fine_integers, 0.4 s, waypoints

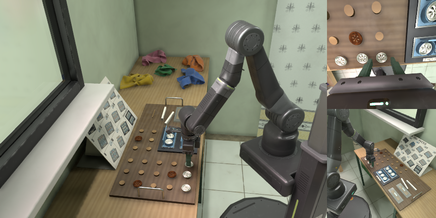R 182 394 55, 0 0 -100, 81 -58 0, 52. Base. Camera -664 884 938, 77 -35 -53, -44 -90 -5
18249,39426,5526,27915,14398,67,5249,0,0,0

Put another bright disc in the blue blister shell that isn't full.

18341,39476,3187,27921,14404,75,5249,6,6,-3
